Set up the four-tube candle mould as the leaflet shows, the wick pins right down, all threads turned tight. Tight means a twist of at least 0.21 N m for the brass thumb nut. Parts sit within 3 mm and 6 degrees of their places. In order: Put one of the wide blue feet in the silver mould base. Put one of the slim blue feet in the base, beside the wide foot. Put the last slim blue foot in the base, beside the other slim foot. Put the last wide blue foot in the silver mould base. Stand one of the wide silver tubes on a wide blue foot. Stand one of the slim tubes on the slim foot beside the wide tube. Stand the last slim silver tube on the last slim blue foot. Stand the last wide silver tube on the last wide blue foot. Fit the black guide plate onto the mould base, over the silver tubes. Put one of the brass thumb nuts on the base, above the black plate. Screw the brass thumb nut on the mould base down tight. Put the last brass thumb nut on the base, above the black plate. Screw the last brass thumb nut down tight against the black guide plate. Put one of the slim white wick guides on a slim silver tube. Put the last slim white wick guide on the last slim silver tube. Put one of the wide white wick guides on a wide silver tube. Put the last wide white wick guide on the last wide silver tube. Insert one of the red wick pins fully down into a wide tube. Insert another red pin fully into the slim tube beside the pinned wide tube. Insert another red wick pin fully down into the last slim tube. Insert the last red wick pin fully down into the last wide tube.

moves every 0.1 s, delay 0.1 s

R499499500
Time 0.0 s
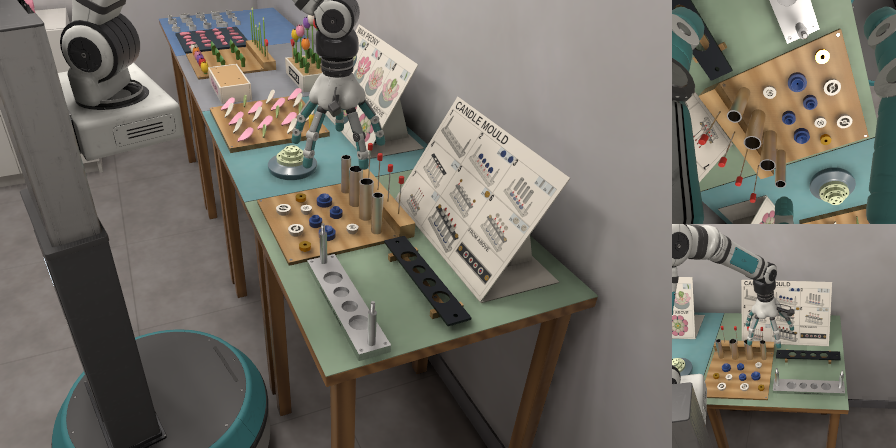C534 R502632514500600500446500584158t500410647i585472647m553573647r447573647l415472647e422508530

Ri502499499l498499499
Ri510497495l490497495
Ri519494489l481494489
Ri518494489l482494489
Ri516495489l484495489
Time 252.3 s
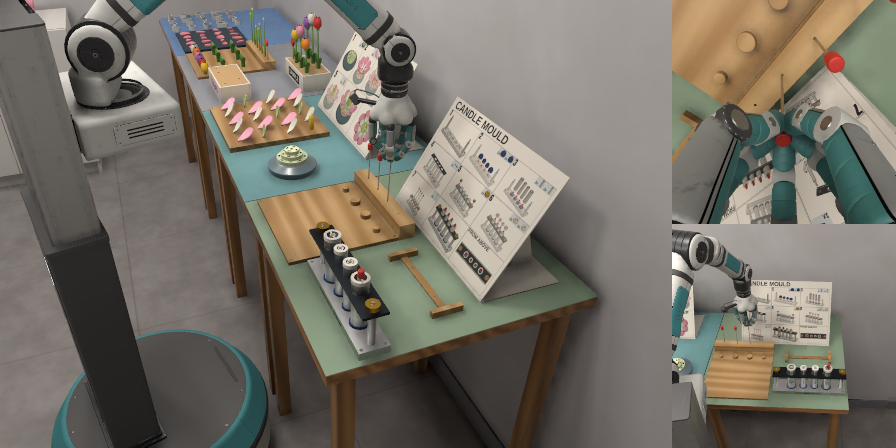C534 R533658556500600500599500513008t500489646i510497646m507509647r492511646l488496646e453532546

R491477471
R489477461500499500500
R487479455
R486480452
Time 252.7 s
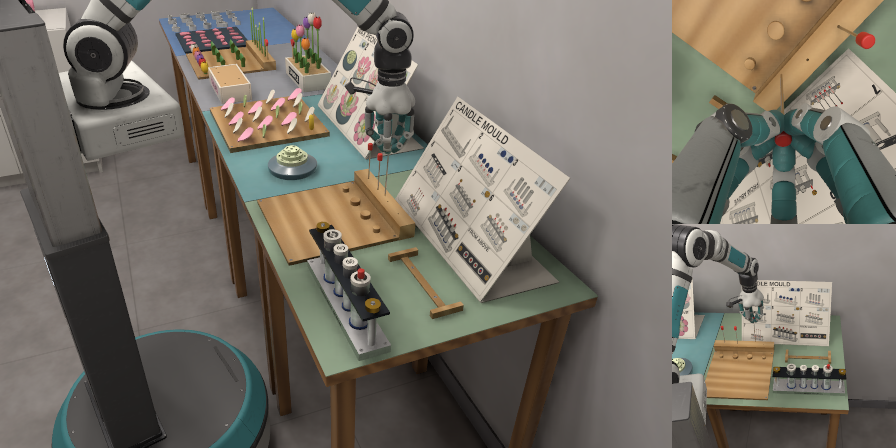C534 R530648545500600500599500513008t500489646i510497646m507509647r492511646l488496646e447525540

R485482451
R485483451500499500500
R485484451
R486485451499499501500
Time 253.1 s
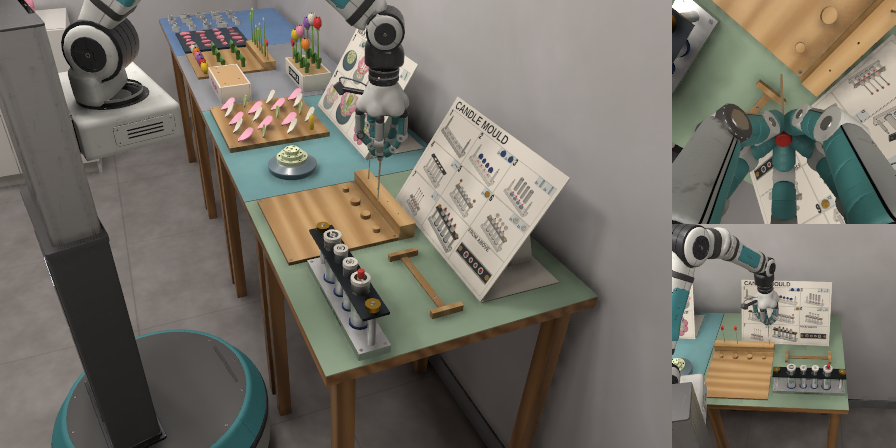C534 R524640524501600501599499514008t500489646i510497646m507510647r492511646l488496646e440519532

R485486450499499501500
R485487450
R484488450500499500500
R485489450
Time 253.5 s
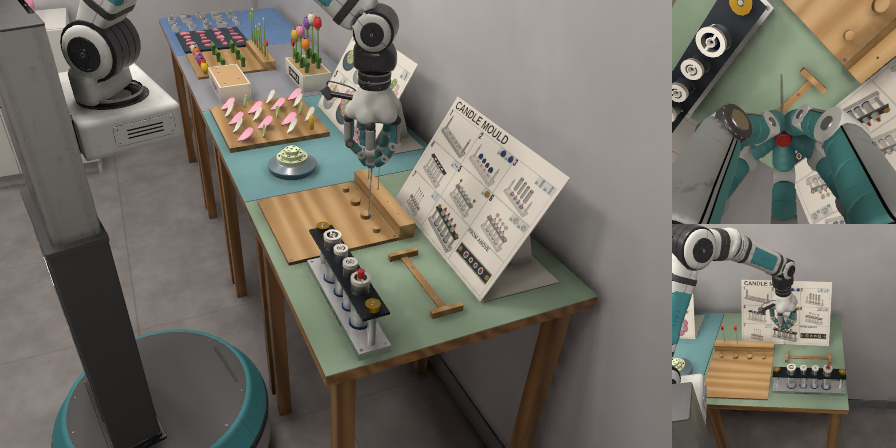C534 R518634502500600500599500516008t500489646i510497646m507510647r492511646l488496646e435516524

R485491450499499500500
R485493451
R486496454
R488500460
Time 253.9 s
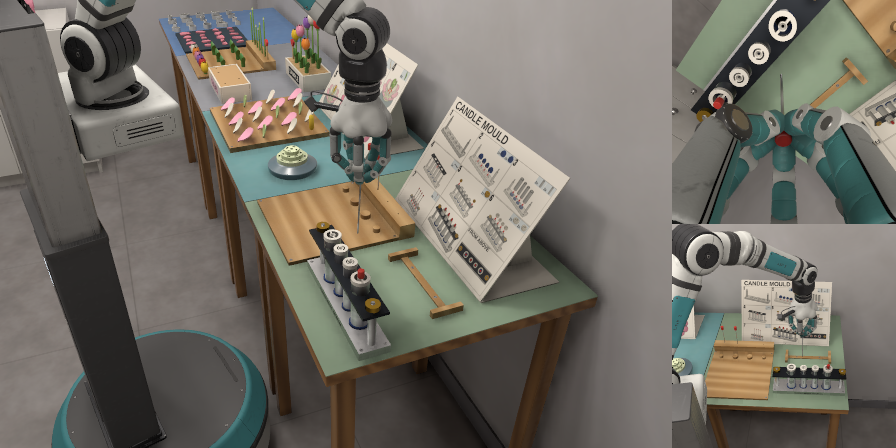C534 R511630480500600500599500517008t500489646i510497646m507510647r492511646l488496646e432516517

R491505473
R495508485
R497506494
Ri488503493l511505493
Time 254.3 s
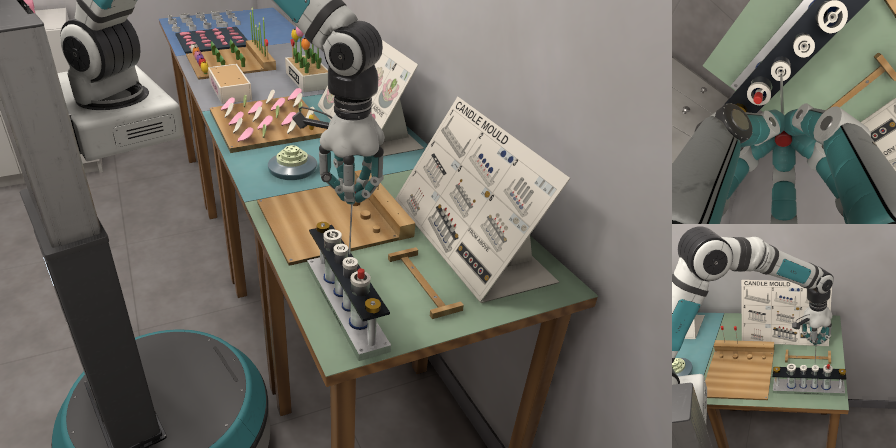C534 R508633467500600500599500517008t500489646i510497646m507510647r492511646l488496646e432518511

hold
hold
hold
R498502501501500499500
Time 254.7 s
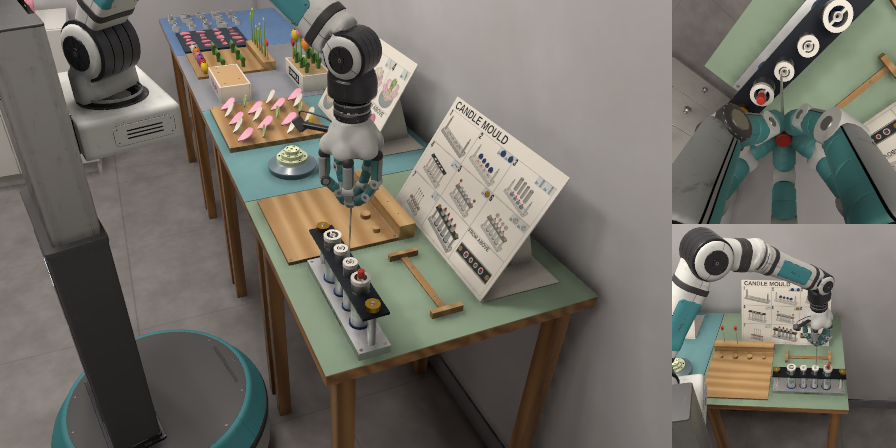C534 R507633467500600500599500517008t500489646i510497646m507510647r492511646l488496646e432518511

R498505501502500498500
R498506500502500498500
R499505500
R499505501
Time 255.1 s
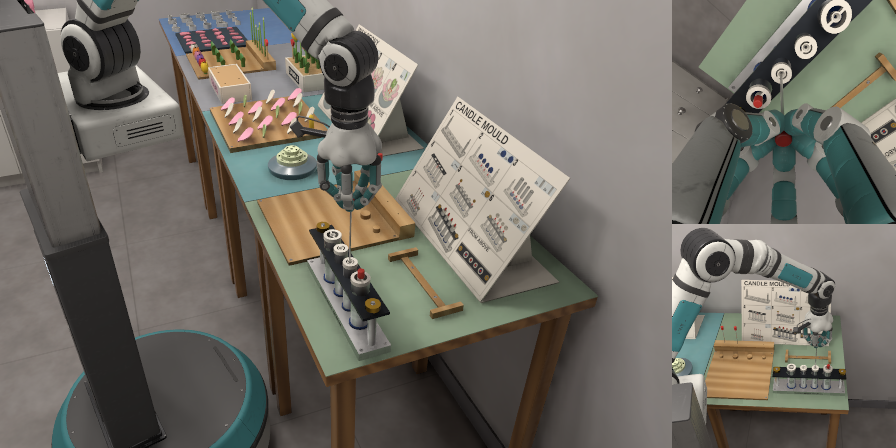C534 R507635467502600502599498517008t500489646i510497646m507510647r492511646l488496646e432518510

R499507501
R499513501
R499519500
R499525500
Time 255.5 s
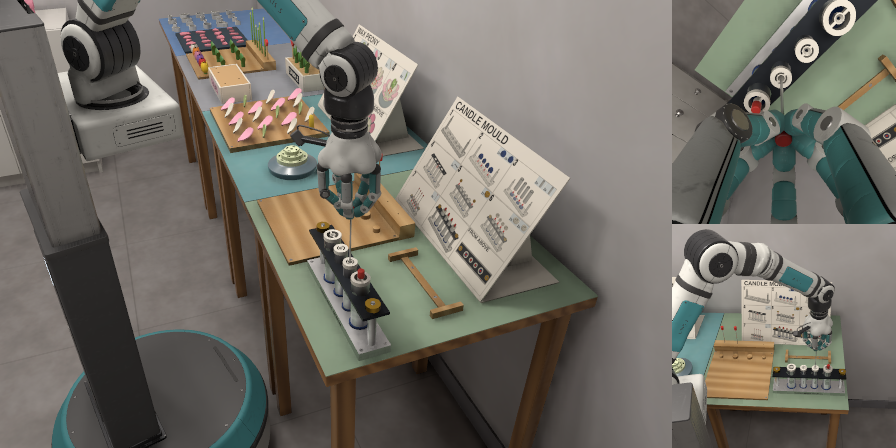C534 R507640467502600502599498517008t500489646i510497646m507510647r492511646l488496646e433520509

R499530500
R499532501
R498531501
R498526501
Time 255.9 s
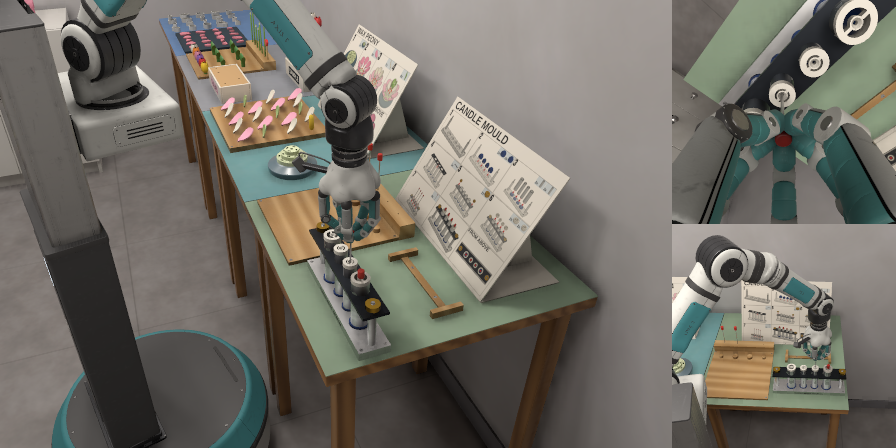C534 R507654467502600502599498517008t500489646i510497646m507510647r492511646l488496646e438525506

R499520500
R499515500i488502493l511504493
R499512501
R499509501
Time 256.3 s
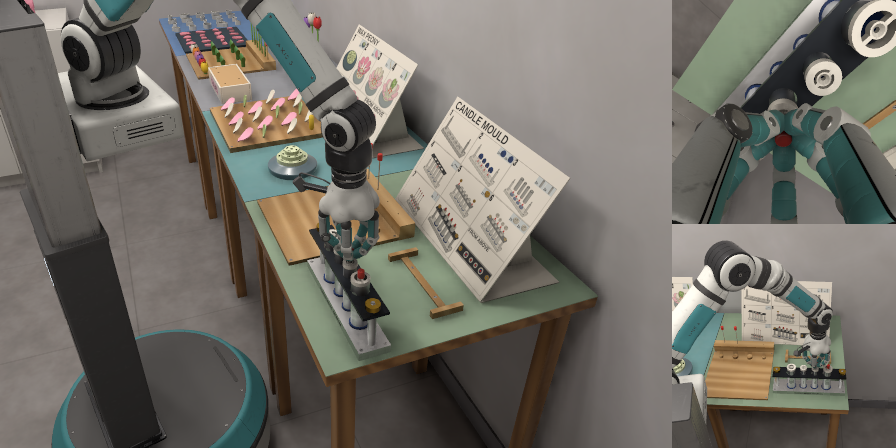C534 R507663467502600502599498517008t500489646i510497646m507510647r492511646l488496646e442529504

R499507501
R499503500
R499500500
hold
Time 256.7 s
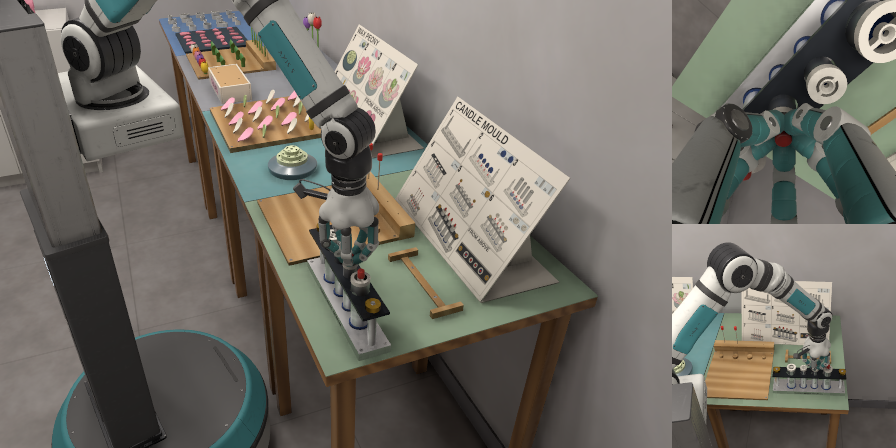C534 R507665467502600502599498517008t500489646i510497646m507509647r492511646l488496646e444531503

hold
Rt500505498i494501497m496494496r504495497l506502497
Rt500499500i499500500m500499500r500499500l501500500
Ri501500500m500501500r500501500l499500500
Rm500501500r500501500
Rt500500499i501500499m500501499r499501499l499500499
Rt500499499m501501499
Rt500494499i505498499m503504499r497504499l495498499
Rt500491500i507497500m505506499r496505500l493498500
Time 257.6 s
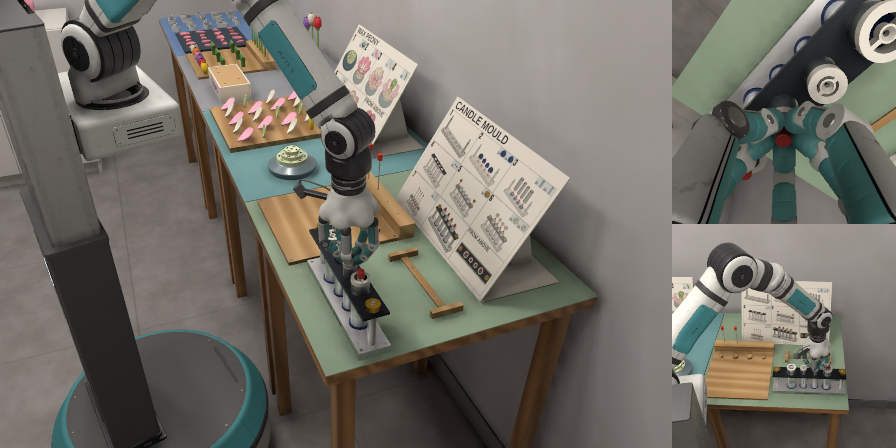C534 R507665467502600502599498517012t500487646i512496647m508511647r491513646l486496646e444531503

Rt500494500m504505500l494498500
Rm502503501r499502501l497499501
R499494501r500500501l500500501
R499486501l501500501
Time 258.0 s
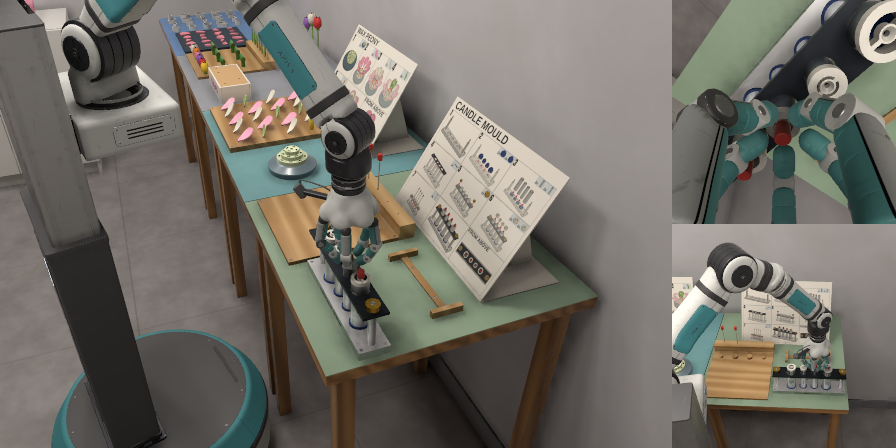C534 R507665467502600502599498517025t500480646i518494646m512516646r488517646l480494646e444531503

R499480504t500500501m500499500
R500477510
R503477522
R507481536
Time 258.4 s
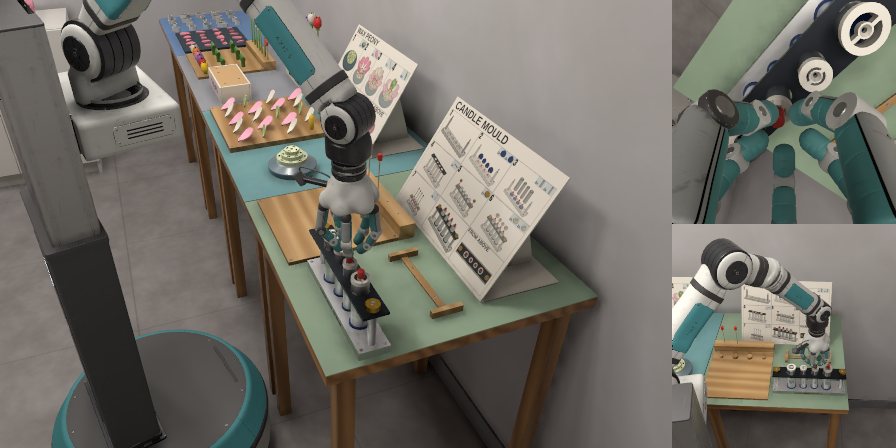C534 R508658469502600502599497517025t500479647i519494647m512516647r488517647l481494647e441527506

R508485546
R509489550
R509492552
R509495552500500501500
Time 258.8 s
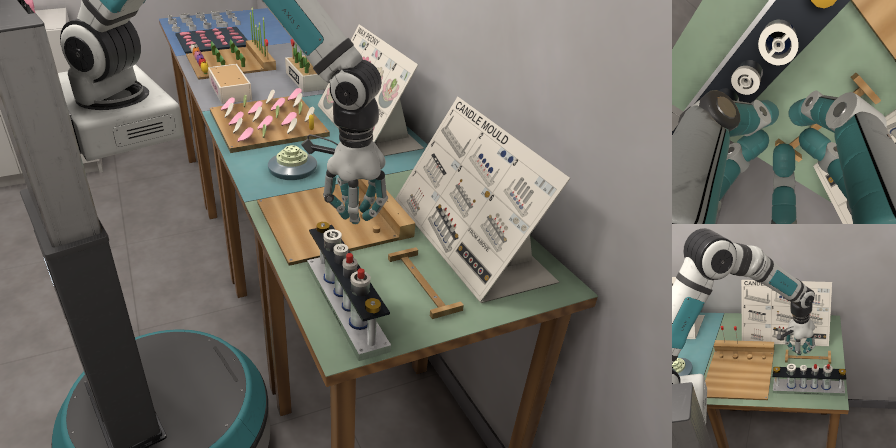C534 R511651487502600502599498517025t500480647i519494647m512516647r488516647l481494647e439522515

R509497552
R509498552500500500500
R509499552
R509500552500501500500
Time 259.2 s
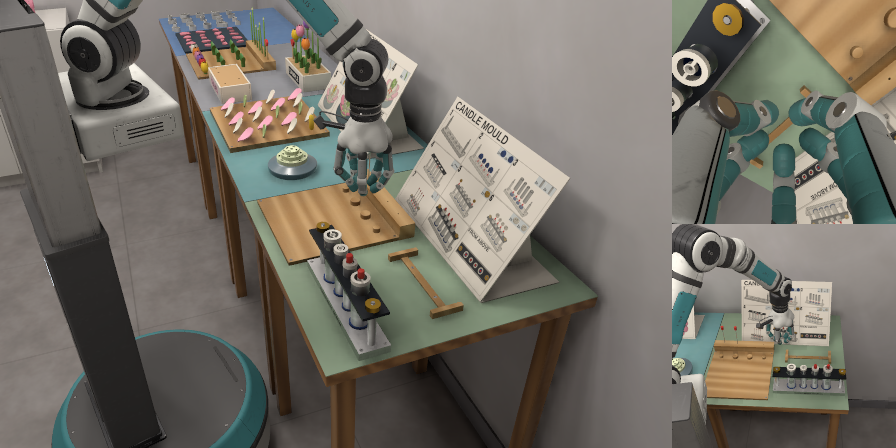C534 R516650510501600501599499517025t500480647i519494647m512516647r488516647l481494647e441520525

R509502552
R509503552500500500500
R509504552
R509505551
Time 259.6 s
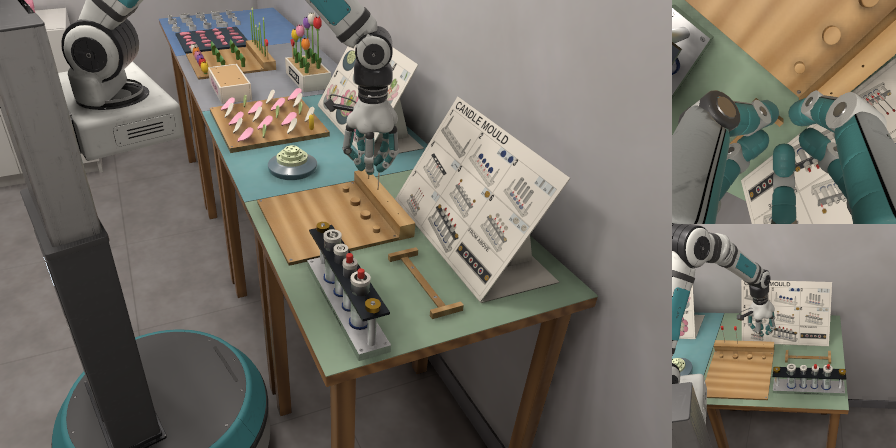C534 R521651533501600500599499516025t500480647i519494647m512516647r488516647l481494647e443522535

R508506551
R508508551500500501500
R508510548
R508512542
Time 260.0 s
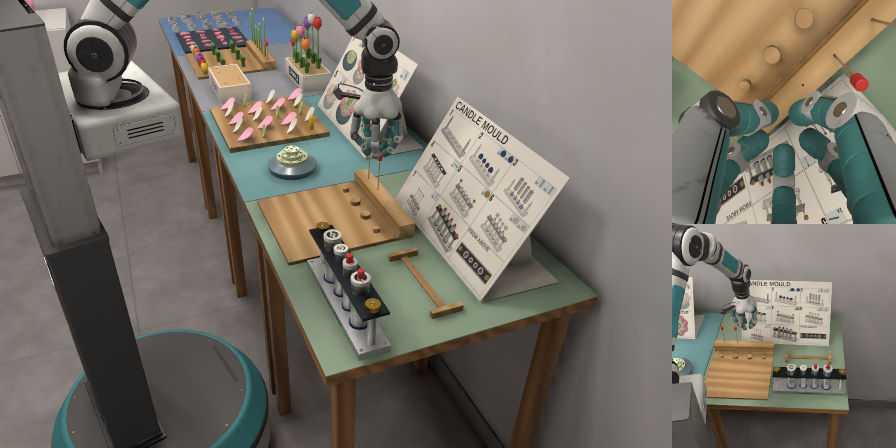C534 R525654555500600500599500516025t500480647i519494647m512516647r488516647l481494647e448526545

R506513532
R503513519
R501509509
hold
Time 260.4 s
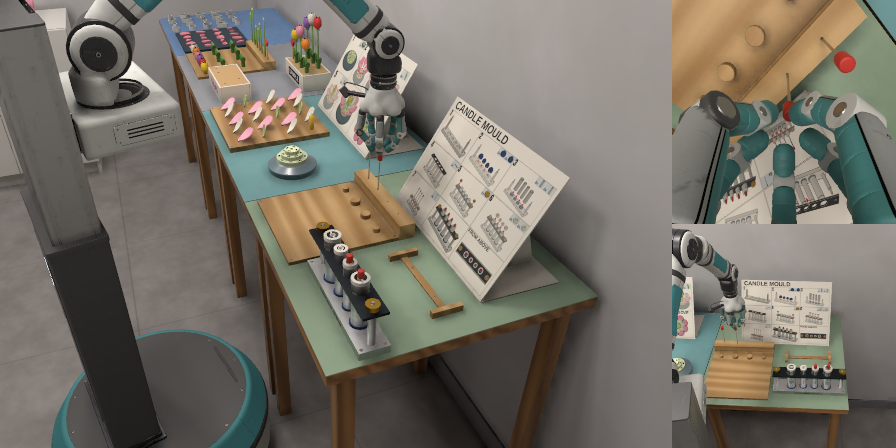C534 R528660570500600499599500516025t500480647i519494647m512516647r488516647l481494647e452532552

R499500500
hold
hold
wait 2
R500499498
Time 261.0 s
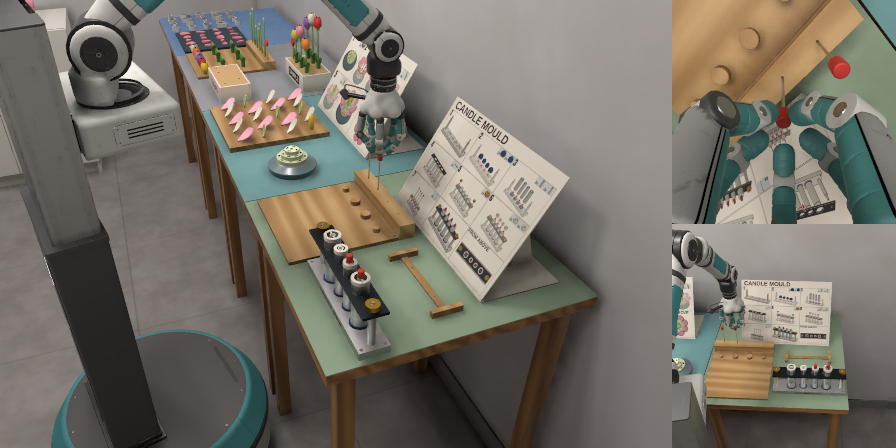C534 R528661571500600500599500516025t500480647i519494647m512516647r488516647l481494647e453533553

hold
R499499499
hold
hold
R499506500t500503500i498501500m498498500r501498500l502500500
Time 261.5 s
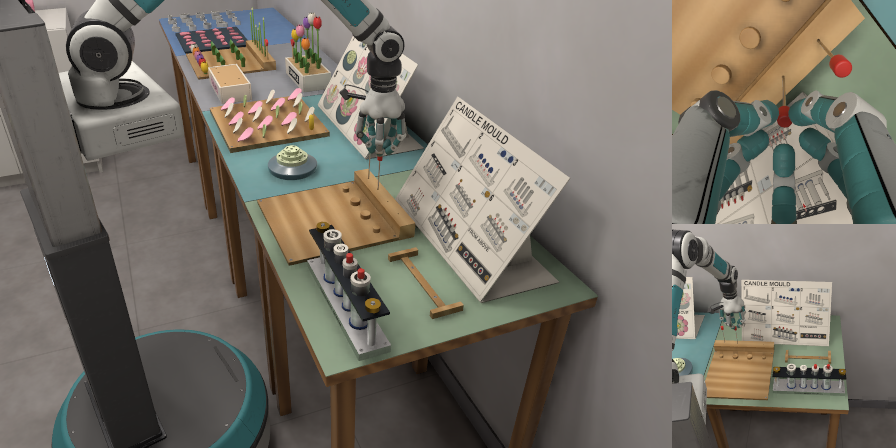C534 R528661570500600500599500516025t500480647i519494647m512516647r488516647l481494647e453533553

R499512500t500506500i495502500m496496500r503495500l505501500
R499512500
R499508499t500506500i495502500m496495500r504495500l505502500
R499504499t500506500i495502500m497495500r504495500l505502500
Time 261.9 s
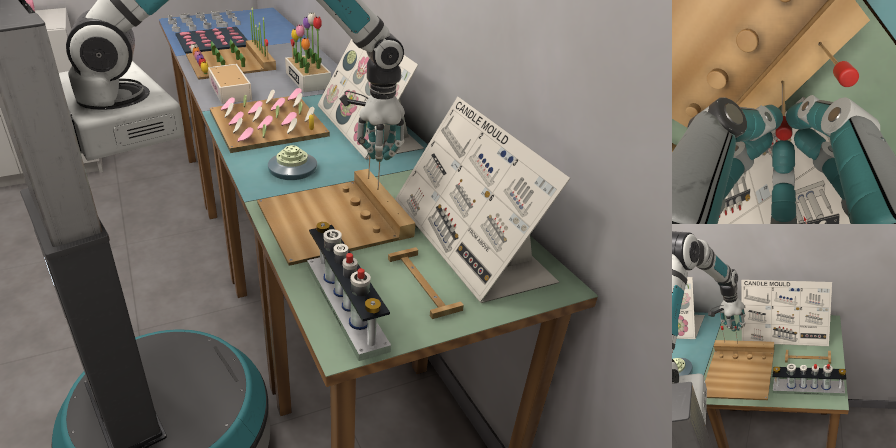C534 R528666570500600500599500516015t500485647i515495647m509513647r490513647l485495647e454535553

Rt500506500i495502500m497495500r504495500l505502500
Rt500501499i494502499m499499499r501499499l506502499
Rt500503498i498501499m498497498r503497498l502501499
Rt500507496i493502496m495493495r505492495l507502496
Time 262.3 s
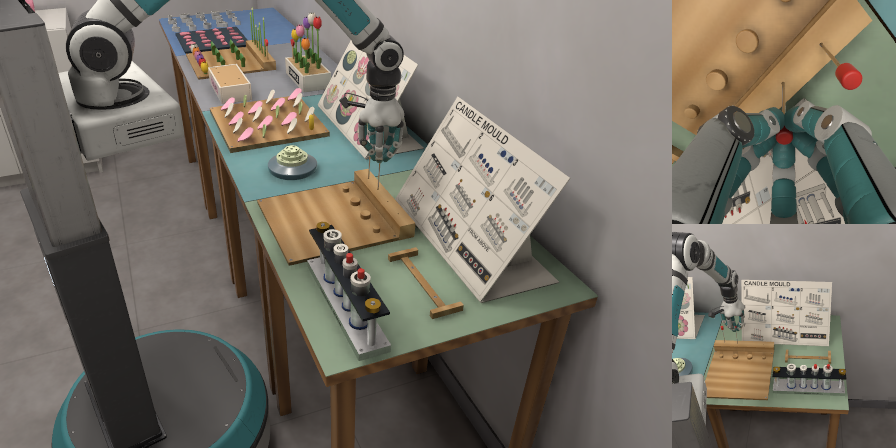C534 R528667570500600500599500516010t500487648i512496648m508511648r492511648l488496648e455535553

Rt500510495i489503493m492489493r508488493l511503493
Rt500511494i487504492m491487491r509487491l513504492
R499498500
R499491500r509488491
